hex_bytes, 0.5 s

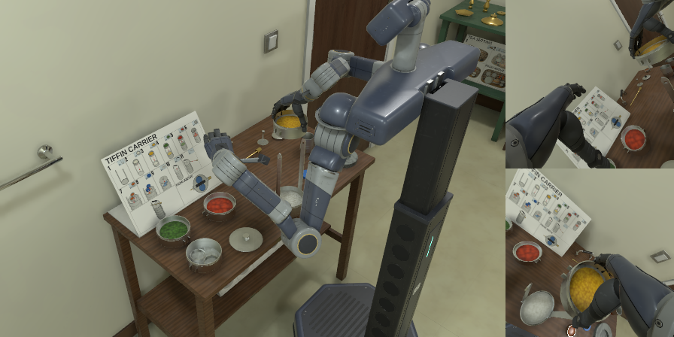R 125 919 1423, 0 100 0, -75 0 66, 96, tips 14 -13 122, 21 111 120, 4 112 124, -13 109 121, -28 103 103. L -88 896 1186, -11 87 49, 19 50 -85, 96, tips 15 27 114, 21 -121 115, 4 -122 115, -12 -122 112, -28 -118 92. Base. Camera 1255, 0 62 79, 100 0 0

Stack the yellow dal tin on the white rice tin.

9E560E86C808815751027813802800800800800800800800800800800800800800800800800800800800000800800800800800800800800800800800800800800800800800800
